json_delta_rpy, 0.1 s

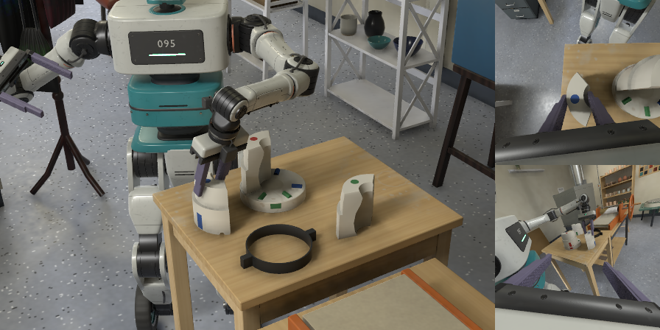R 294 -285 260, 28 90 -34, 82 -41 -41, 128. L 531 129 110, -23 -26 -94, -65 76 -5, 50. Base. Camera 1978 292 998, -87 -4 -50, -2 100 -4

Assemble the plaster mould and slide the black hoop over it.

{"left": {"position": {"x": 0.0, "y": -0.1, "z": 7.0}, "grip": 0.31}}
